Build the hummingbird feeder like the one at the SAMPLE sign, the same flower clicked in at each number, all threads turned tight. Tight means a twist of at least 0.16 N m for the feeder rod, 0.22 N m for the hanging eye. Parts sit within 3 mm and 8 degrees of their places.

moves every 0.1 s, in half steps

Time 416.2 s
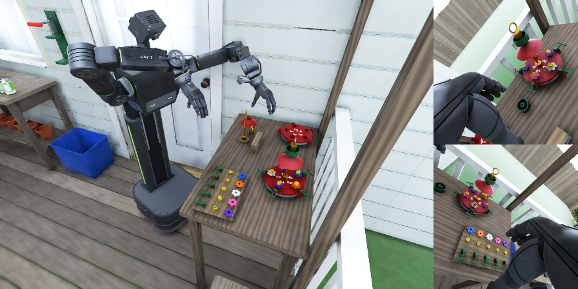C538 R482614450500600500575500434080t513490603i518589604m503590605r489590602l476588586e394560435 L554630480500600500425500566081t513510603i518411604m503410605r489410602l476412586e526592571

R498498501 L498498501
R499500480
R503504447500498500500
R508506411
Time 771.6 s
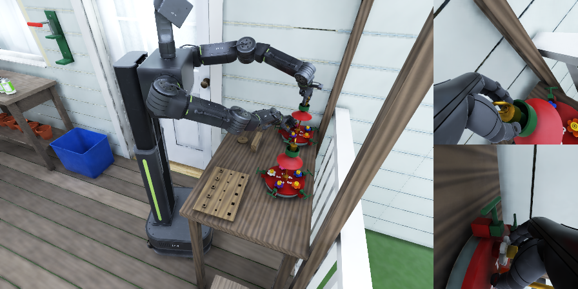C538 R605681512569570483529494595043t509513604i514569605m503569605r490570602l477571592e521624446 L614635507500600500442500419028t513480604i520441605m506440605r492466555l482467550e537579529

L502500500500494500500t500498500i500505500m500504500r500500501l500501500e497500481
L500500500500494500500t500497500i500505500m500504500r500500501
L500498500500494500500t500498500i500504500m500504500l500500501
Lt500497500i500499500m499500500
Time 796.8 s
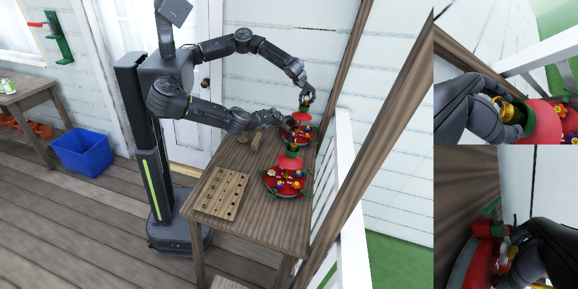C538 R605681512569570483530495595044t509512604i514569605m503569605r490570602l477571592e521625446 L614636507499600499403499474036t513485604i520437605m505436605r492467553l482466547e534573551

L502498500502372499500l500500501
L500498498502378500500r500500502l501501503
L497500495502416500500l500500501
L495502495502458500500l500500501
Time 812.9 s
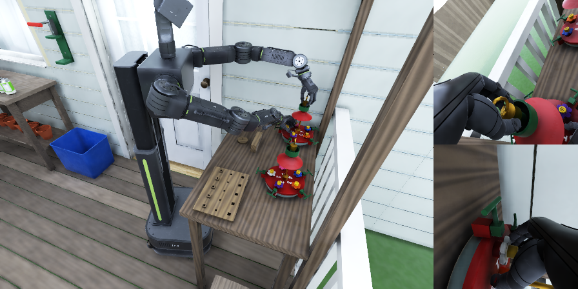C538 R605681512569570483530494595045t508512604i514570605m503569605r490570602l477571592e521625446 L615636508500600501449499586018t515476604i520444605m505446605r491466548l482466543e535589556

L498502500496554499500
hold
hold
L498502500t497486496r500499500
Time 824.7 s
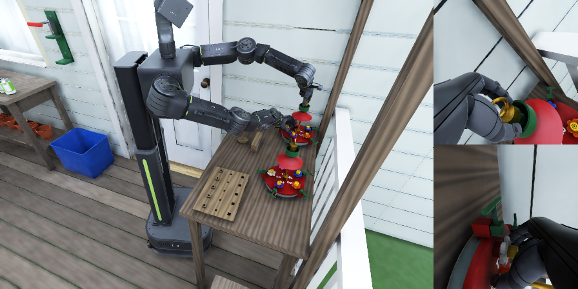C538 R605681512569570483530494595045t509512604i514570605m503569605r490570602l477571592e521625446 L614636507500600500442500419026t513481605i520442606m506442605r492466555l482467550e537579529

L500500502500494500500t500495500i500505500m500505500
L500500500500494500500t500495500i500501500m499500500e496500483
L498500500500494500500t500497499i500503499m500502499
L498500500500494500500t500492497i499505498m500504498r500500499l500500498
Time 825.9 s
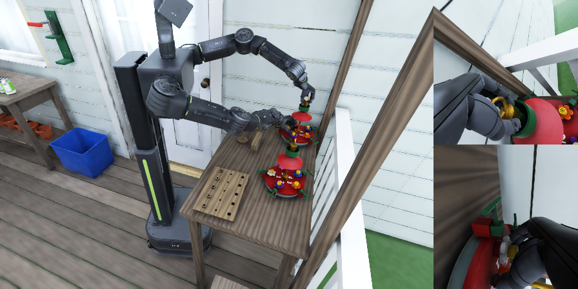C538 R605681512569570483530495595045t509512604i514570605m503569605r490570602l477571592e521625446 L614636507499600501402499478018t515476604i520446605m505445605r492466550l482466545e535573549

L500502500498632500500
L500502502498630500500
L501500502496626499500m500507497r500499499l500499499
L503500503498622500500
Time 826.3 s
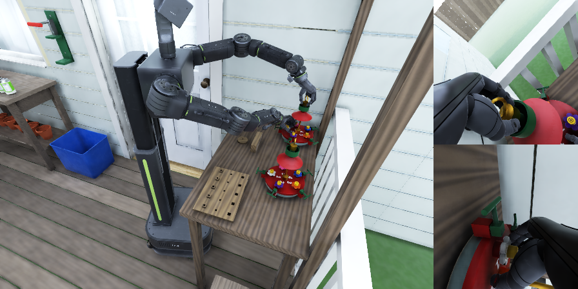C538 R605681512569570483530494595045t509512604i514570605m503569605r490570602l477571592e521625446 L614636507499600501417498555018t514476604i520446605m505445605r492466548l482466544e534583560

L503500503498618500500
L500502500496592499500
L496502499494554500500t496487496r500499499l500499499
L496502499
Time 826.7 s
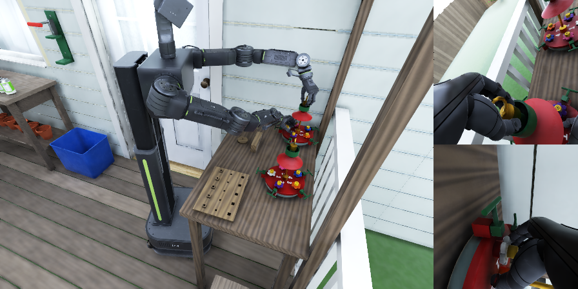C538 R605681512569570483530494595045t508512604i514570605m503569605r490570602l477571592e521625446 L615636508500600500461500592018t515476604i520446605m506445605r492465548l482465543e537592550

hold
Lt497490497i499506498m500506498r499499500
Lt497493498i499504499m500505499
L500500500502490500500t499496499i500502499m500502499
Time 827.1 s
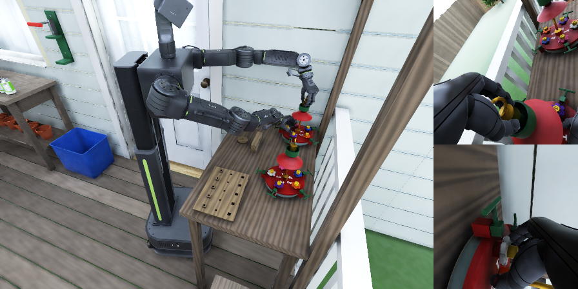C538 R605681512569570483530494595045t508512604i514570605m503569605r490570602l477571592e521625446 L614636508500600499463500593018t513476604i520446605m506445605r491464547l481464542e537592549

L500498500502474500500t501500500i500499500m500500499r501501500e494488538
L500498500502444500500m500499500
L500498500500410500500t500501500i500498500m500499500e478450569
L498500500498388500500t500501500i500498500m500498500
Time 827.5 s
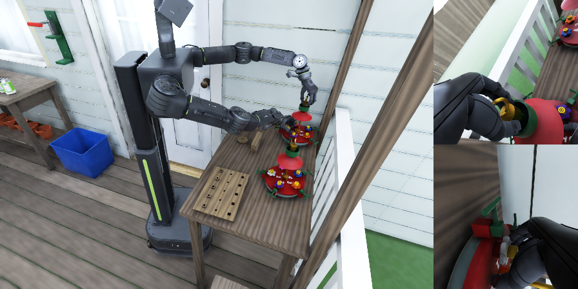C538 R605681512569570483530494595045t508512604i514570605m503569605r490570602l477571592e521625446 L615636508499600501436498577022t514478604i521444605m506443605r492465547l481464542e535588558

L496500499498378500500t500503500i500497500m500497500
L497500497498374500500t500507500i500493500m500494500r500501503l501502502
L499498496499372498500t499506500i499494500l501503503
L500498498500372498500r499501506l500501503
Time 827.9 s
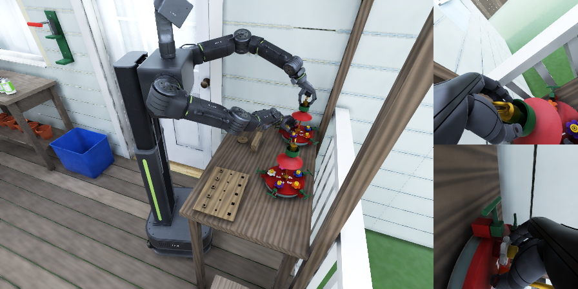C538 R605681512569570483530494595045t508512604i514570605m503569605r490570602l477571592e521625446 L614636508499600500401499511033t513484604i520438605m506438605r492466549l482467544e534575556

L502498499502372499500l500501503
L502498499502372499500l500499503
L500498498502372499500r500500502l500500503
L497500497502398500500e507542384
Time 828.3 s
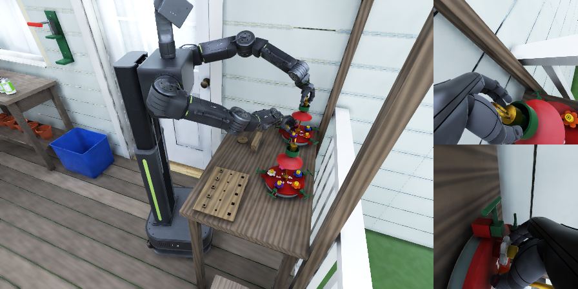C538 R605681512569570483530494595045t508512604i514570605m503569605r490570602l477571592e521625446 L615636508500600499422500437036t513485604i520437605m506437605r491467554l482467548e536575538

L495502495502442500500r500500501
L495500497l500500501
hold
hold
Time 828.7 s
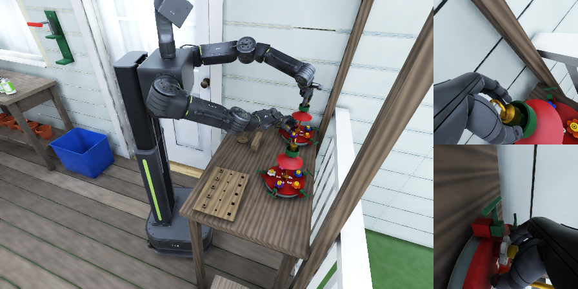C538 R605681512569570483530494595045t508512604i514571605m503569605r490570602l477571592e521625446 L615636508500600500441500420036t513485604i520437605m506437605r492467555l482467549e537578529

hold
hold
L500502500500498502500t500497500i500503500m500503500
L500502500500496502500t500491500i500509500m500508500
L500502500500494500500t500497500i500501500m499500500
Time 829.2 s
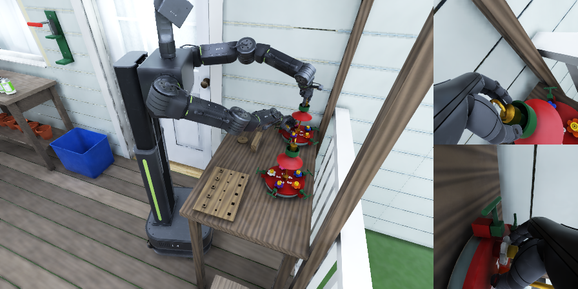C538 R605681512569570483530494595045t508512604i514570605m503569605r490570602l477571592e521625446 L615636508500600500441500419029t513482604i520440605m506440605r492467555l482467550e537579528

L498500500500494500500t500493499i500503499m499503499r500500499l501500499
L498500500500494500500t500498500i500504500m500504500r500500501l501500500
L498500500500494500500t500497500i500504500m500504500
L500500500500494500500t500502501i500503501m500504501e496504483
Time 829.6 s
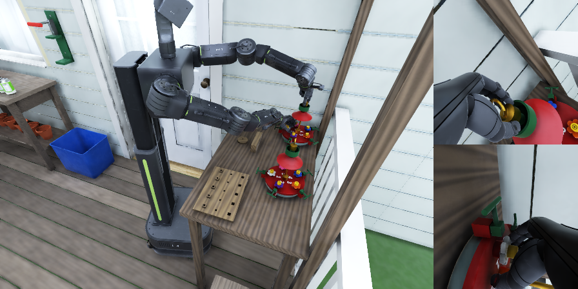C538 R605681512569570483530494595045t508512604i514570605m503569605r490570602l477571592e521625446 L615636507500600500445500417022t513478604i520444605m505444605r492467555l482467549e537580527

L500500500500498500500t500497500i500501500m500501500e497500487
L500502500500512500500t501490498i500503499m500502499r500500498l500500499e498488510
L500504500500534500500t501485495i499505497m500505497l500500498
L500504502500570500500t501487496i499506498m500506497r500500497
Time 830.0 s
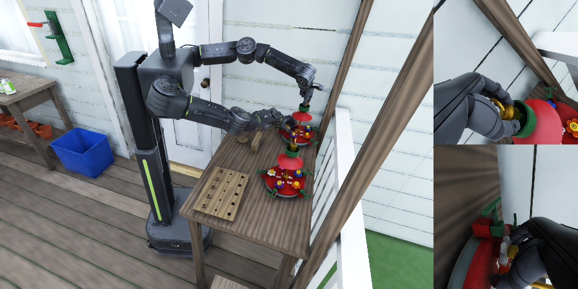C538 R605681512569570483530494595045t508513604i514571605m503569605r490570602l477571592e521625446 L615636507500600500439500421019t513476604i520445605m505445605r492467554l482467549e536578528

L500504502500604500500i499507499m500507498l500500498e496478621
L498500501498624500500t500486496m500507498r500500498l501500498
L500500502498630500500i499507498r500500498
L500500502498632500500r500500498l500500498
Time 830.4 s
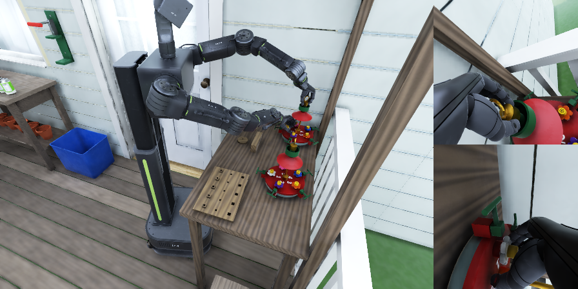C538 R605681512569570483530495595045t508512604i514570605m503569605r490570602l477571592e521625446 L614636507499600500402499478018t513476604i520446605m505445604r492467552l483467546e535575550

L500500500498632500500r500500498
L500500502498630500500
L501500502498628500500r500499498l500499498
L501500502498622500500
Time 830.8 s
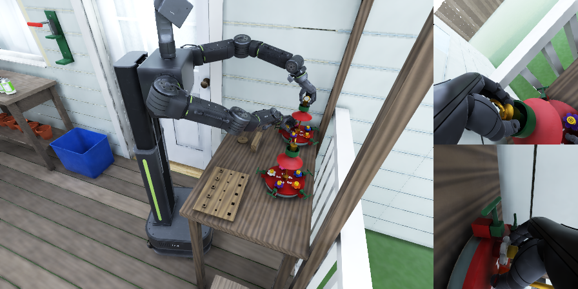C538 R605681512569570483530494595045t508512604i514570605m503569605r490570602l477571592e521625446 L614636507499600502417498555018t513476604i520446605m505445605r492467550l482466544e534584560

L504500501496616499500
L500502500496592499500
L498502500496554499500t498486496r500499499l500499499
hold
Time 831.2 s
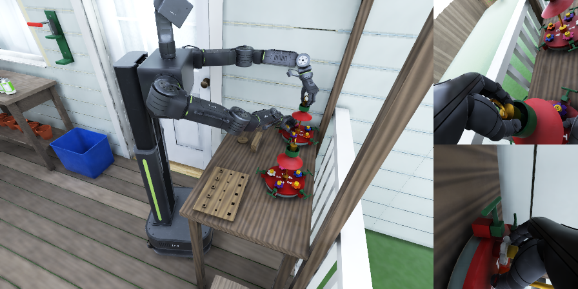C538 R605681512569570483530494595045t508512604i514571605m503569605r490570602l477571592e521625446 L615636508500600500461500592018t515477604i520446605m505446604r492466548l482465543e537592550

hold
hold
Lt497490498i500504499m500504499r499499499
L500500500500492500500t498495499i500502500m500502500r500499500
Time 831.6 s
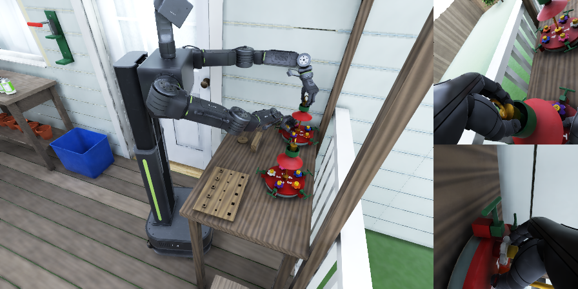C538 R605681512569570483530494595045t508512604i514571605m503569605r490570602l477571592e521625446 L615636508500600500463500593019t514477604i520446605m505446605r492465547l482465543e537592549

L498498500500476500500t501500500i499500500m500501500r500501500
Re498504508 L500498500500448500500t501500500i500499500m500499500r500501500e487478559
Re500496506 L500498500500414500500t501501500i500498500
L498500500498390500500t500502500i500498500m500498500
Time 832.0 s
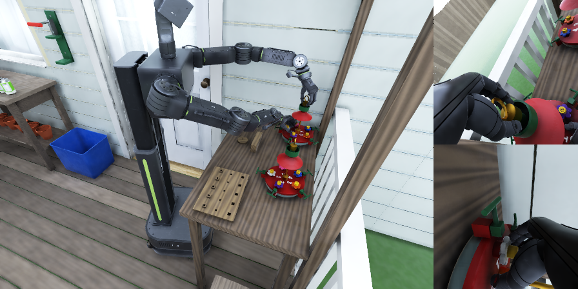C538 R605681512569570483530494595045t508512604i514570605m503569605r490570602l477571592e521625446 L615636508500600501438499578022t514479605i520444605m505444605r492465547l482465542e535588557

L497500497498378500500t500502500i500498500m500497500
L497500497496374499500t499506500i500494500m500493500r500500503l500501503
L499498496498372500500i500494500l500501502
L500498498500372498500m500496500r500501506l501502505e513462419
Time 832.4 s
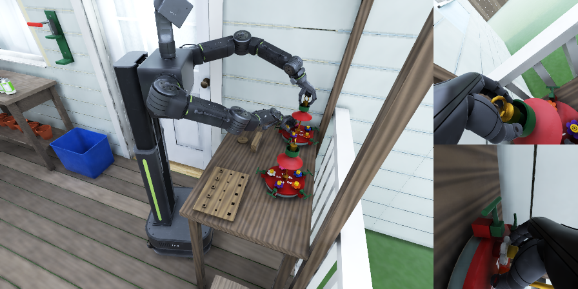C538 R605681512569570483530494595045t508512604i514570605m503569605r490570602l477571592e521624446 L614637508499600500401499513033t514484605i520438605m505438605r492466550l481466544e534577557

L502498499502372499500m500498500l500500503
L502498499502372499500l500500503
L500498498502372499500t499500500r500500502e514530367
L499498498502396500500l500500501
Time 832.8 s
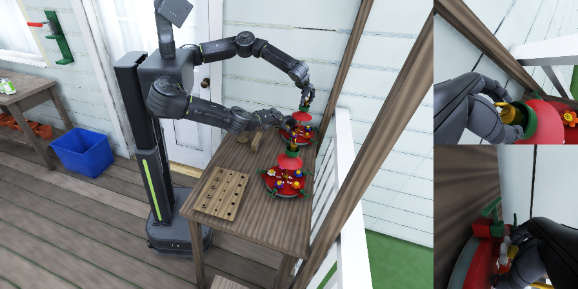C538 R605681512569570483530494595045t508512604i514570605m503569605r490570602l477571592e521624446 L615636508500600499421499438036t513485605i520437605m505436605r492467554l482466548e536576539

L495500495502438500500l500500501
L495500497l501501502
hold
hold
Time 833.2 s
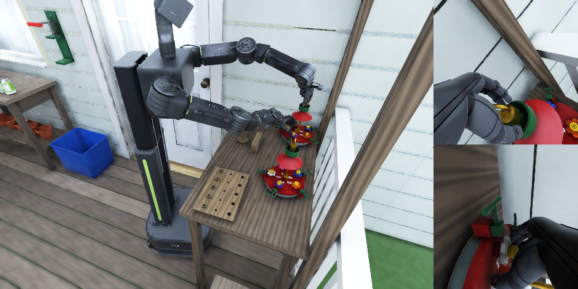C538 R605681512569570483530494595045t508513604i514571605m503569605r490570602l477571592e521624446 L615636508500600500441500420036t513485605i520437605m505436605r492467555l482467550e537579529

hold
L498502500500498500500t500494500i500506500m500506500
L498502500500496500500i500510500m500510500
L498502500500494500500t500495500i500505500m500505500
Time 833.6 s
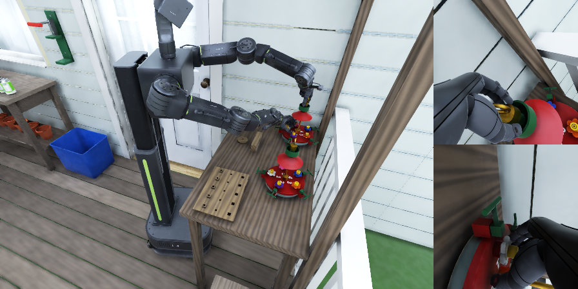C538 R605681512569570483530494595045t508512604i514571605m503569605r490570602l477571592e521624446 L615636508500600500441500419026t513481605i520442605m505442605r492467555l482467550e537580529

L500500500500494500500t500495500i500505500m500505500
L500500500500494500500t500495500i500501500e499502481
L500500500500494500500t500498499i500502499m500501499e497500481
L498500500500494500500t501494498i499504499m500503498r500499499l500500499e498502483
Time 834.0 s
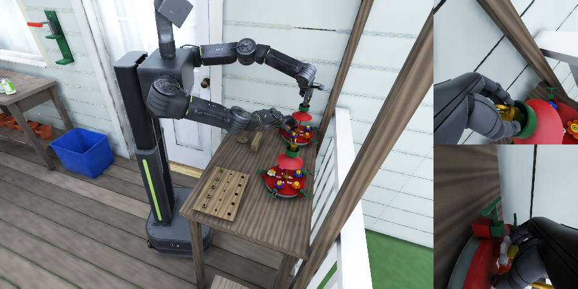C538 R605681512569570483530494595045t508512604i514571605m503569605r490570602l477571592e521624446 L615636507500600500445500417021t512478605i520444605m506444606r492467555l482467550e537580527

L498500500500498500500t501489497i499506499m500505498r500500498l500500498e501502490
L498502500500512500500t501487497i499507498m499506498r500500497e499490510
L500502500500534500500t502487497i499508498m499507498l501500498
L500504502500570502500r500500498l501500498
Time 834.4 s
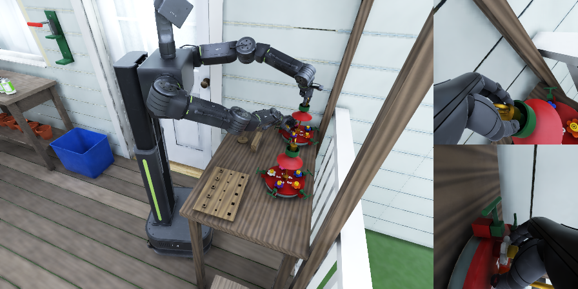C538 R605681512569570483530494595045t508513604i514571605m503569605r490570602l477571592e521624446 L615636507500600500439500421019t513476604i520445605m505445605r492466552l482467548e536577529

L500504502500604502500t501487496m500507498r500500498e498480621
L498502500498624501500t501486496i499508498r500500498l500500498
L500502500498630500500t500486496r500500498l500500498
L498502500498632500500r500500498
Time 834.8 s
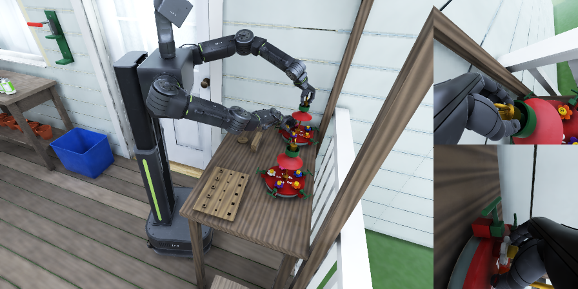C538 R605681512569570483530495595045t508512604i514570605m503569605r490570602l477571592e521624446 L615636508499600500402499478018t513476604i520445606m505446605r492467550l482467546e535575550

L498502500498632500500r500499498l500500498
L500502500498630500500
L502502500496626499500
L502502500498620500500
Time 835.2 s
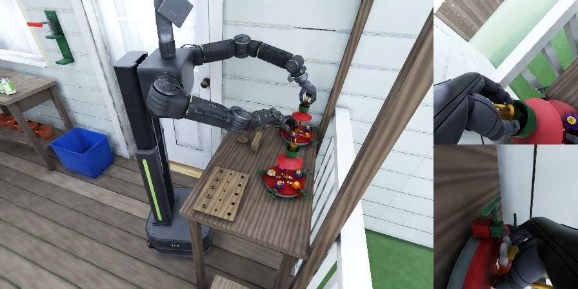C538 R605681512569570483530494595045t508512604i514570605m503569605r490570602l477571592e521624446 L614636507499600501417498556018t513476604i520445606m505446605r492466548l482467544e534584561

L502502500498616500500i499509497r499499499l500499499
L500502500496592499500
L497502497496554501500
L496502499
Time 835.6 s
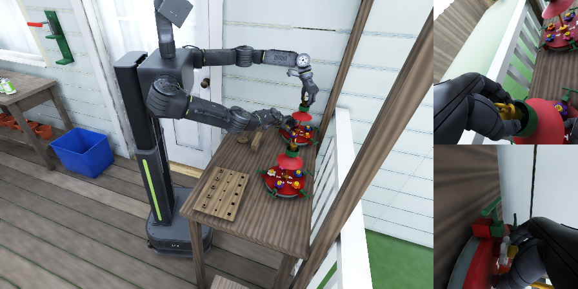C538 R605681512569570483530494595045t508512604i514570605m503569605r490570602l477571592e521624446 L615636508500600500461500592018t514477604i520446605m505447605r491465547l482466543e537592550

hold
L498502500500500500500t498485496m500505498r500499499l500499500
hold
hold
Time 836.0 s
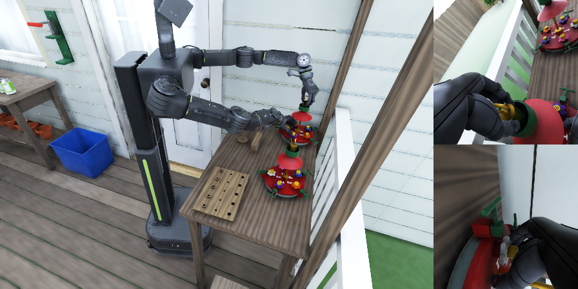C538 R605681512569570483530494595045t508512604i514570605m503569605r490570602l477571592e521624446 L615636507500600500463500593018t512477604i520446605m505447605r491464547l482465543e537592549

hold
L500500500500484500500t500493498i499504499m500503499
Re499502506 L500498500500464500500t501500500i499500500m500501500e490486547
L500498502500430500500t500501500i500499500m500499500
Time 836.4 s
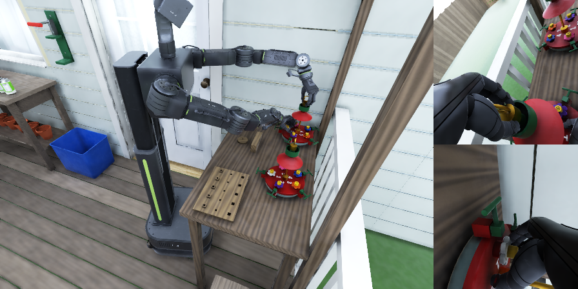C538 R605681512569570483530494595045t508512604i514570605m503569605r490570602l477571592e521624446 L615636507500600500454500589020t512478605i520446605m505446605r491464547l481465543e536592552

L498500501500400500500t500501500i500498500m500498500
L496500499500382500500t501501500i500498500m500497500
L497500497498376500500t501502500i500497500m500497500e493426496
L499500496498374500500t500506500i500493500m500492500r500501503l501501502
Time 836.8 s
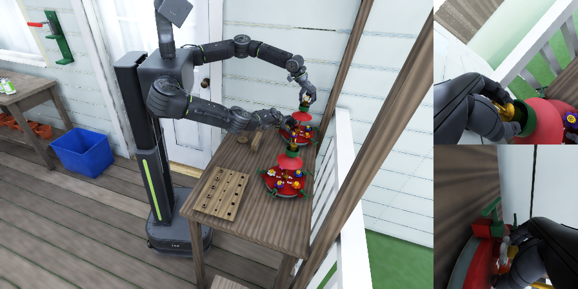C538 R605681512569570483530494595045t508512604i514570605m503569605r490570602l477571592e521624446 L614636508499600501409499541025t512480605i520442605m505443605r491464547l481465543e534581560

L501498496499372498500l501502503
L502496499500372498500t500504500m500496500r500501506l500501503e516470407
L502496499500372498500i500499500r500501504l500501502
L502496499502372499500r500500503
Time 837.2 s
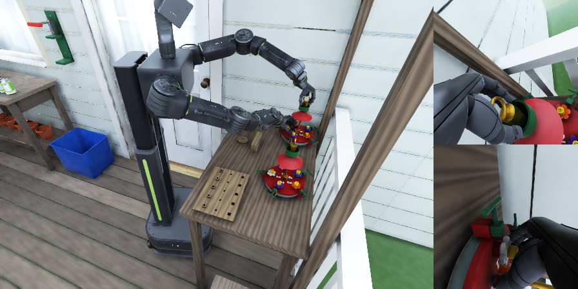C538 R605681512569570483530494595045t508512604i514570605m503569605r490570602l477571592e521624446 L615636508499600499406499465036t512485605i520436605m505436605r491466552l482467546e535574547

L499500498502378500500r500500502l500500501
L497500497502416500500l500500501
L495502497502458500500r500500502l501500501
L496500499502486500500l501500501
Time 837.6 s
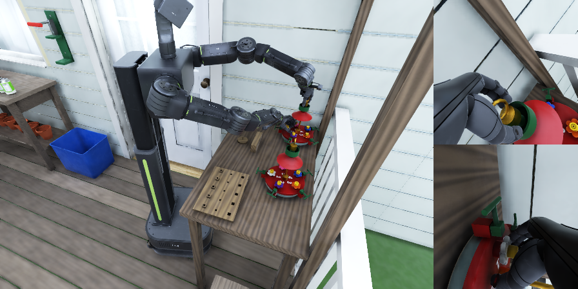C538 R605681512569570483530494595045t508512604i514571605m503569605r490570602l477571592e521624446 L615636508500600500440500420036t512485605i520436605m505437605r492466554l482467547e537580530

Ll500500501
L498502500l500500501
Lt500497500i500503500m500503500l500500502
L498502500500498502500t500491500i500509500m500505500
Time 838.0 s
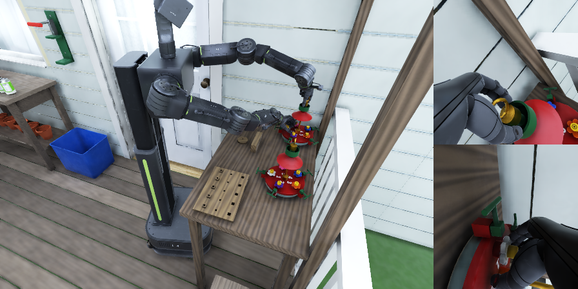C538 R605681512569570483530494595045t508512604i514571605m503569605r490570602l477571592e521624446 L615636508500600500441500419035t512485605i520437605m505437605r492466555l482467549e537580529

L498500500500496500500t500495500i500505500m500505500e499500489
L498500500500496500500t500495500i500506500m500505500e499500487
L500500500500494500500t500495500i500504500m500505500e496500484
Lt500497499i500502499m500501499e498504485
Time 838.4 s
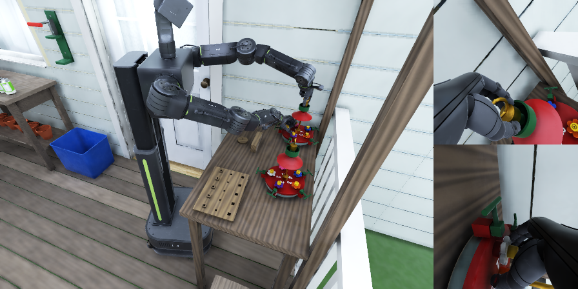C538 R605681512569570483530494595045t508512604i514571605m503569605r490570602l477571592e521624446 L615636507500600500443500418021t512478605i520444606m505443606r492466555l482467550e537580528

L498500500500494500500t501494498i499504498m500503498r500500499l500500499
L498500500500494500500t501489497i499505498m500505498r500500497l501500498
L500500502500498500500t501488497i499506499m500506498e499498489
L500500502500512500500i499507499m500506498l501500498
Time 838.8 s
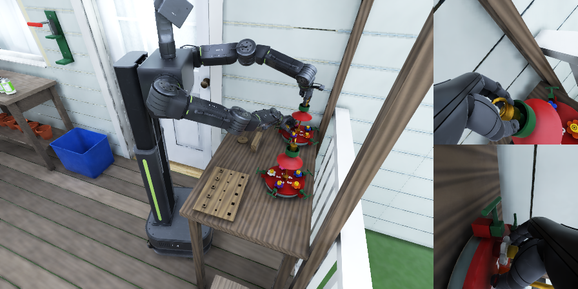C538 R605681512569570483530494595045t508512604i514571605m503569605r490570602l477571592e521624446 L615636507500600500446500416019t512476604i520445605m505444605r492466553l482467548e536580526

L500502502500534500500t502488497m500506498r500500498l501500498
L500504502500570500500t502487496i499507498m500507498r500500498
L500502502500602500500t501486496i499507498r500500498l500500498e496470613
L498502501498624501500r500500498l500500498
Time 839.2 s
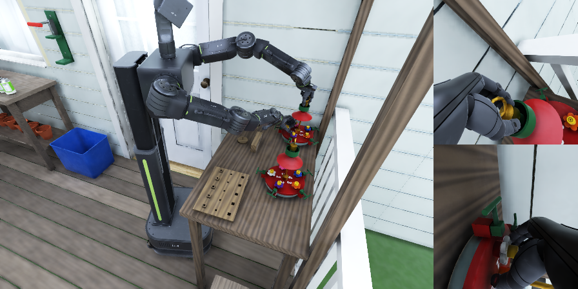C538 R605681512569570483529494595045t508513604i514571605m503569605r490570602l477571592e521624446 L615637507500600501419500441018t514476604i520446605m505445605r492466551l483467546e536574538

L498502501498632501500t499486496r500500498
L498502500498632500500r500500498l500499498e486520602
L500502500498632500500
L500500500498630500500
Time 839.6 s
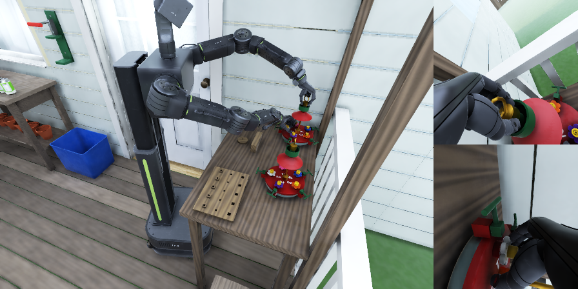C538 R605681512569570483530494595045t508512604i514570605m503569605r490570602l477571592e521624446 L614637507499600501402498519017t514475604i520446605m505445605r492466549l482466544e534576557

L501500502496628499500t498487496r500499499l500499499
L503500503496622499500
L504500501496618499500
L500502500496592499500
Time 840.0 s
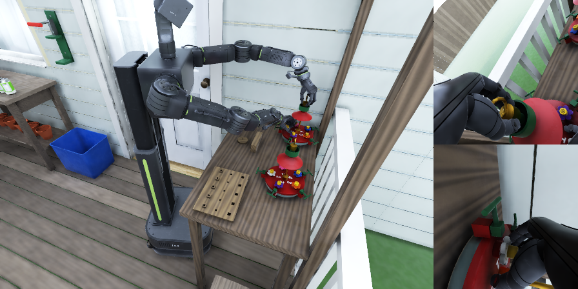C538 R605681512569570483530494595045t508512604i514570605m503569605r490570602l477571592e521624446 L615636508499600502442498582018t514476604i520446605m505445605r492465548l482465543e536589556

L499502498496554499500r499499499
hold
hold
hold
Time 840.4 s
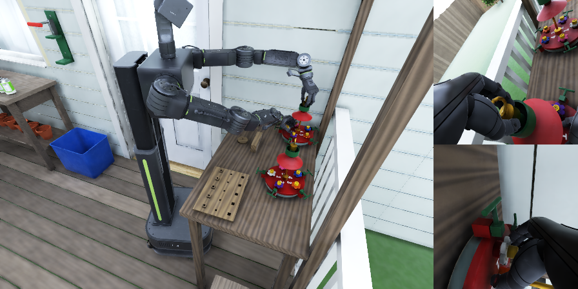C538 R605681512569570483530494595045t508512604i514570605m503569605r490570602l477571592e521624446 L614637508500600500463500593017t514476604i520446605m505445605r491464547l482465543e537592548

L498500500500496500500t497487496
L498500500500484500500t498494498i499503499m500503499
Re498504508 L500498500500464500500t501500500i500499500m500499500e490484547
L500498500500430500500t501501500
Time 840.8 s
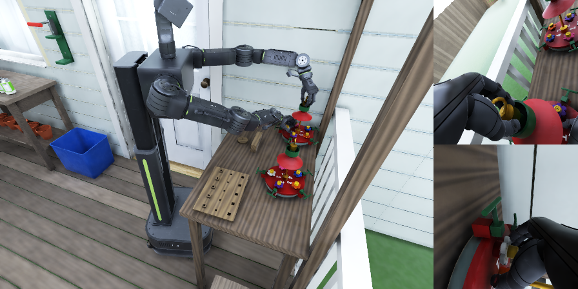C538 R605681512569570483530494595045t508512604i514570605m503569605r490570602l477571592e521624446 L615636508500600500454500589019t513477604i520446605m505444605r491464547l482465543e536591553

L500498500500400500500t501501500i500498500m500498500
L496500499498382500500t500501500i500498500m500498500
L497500497498376500500t500502500i500497500m500497500e492418490
L499500496498374500500t500507500i500492500m500494500r500502502l500502502
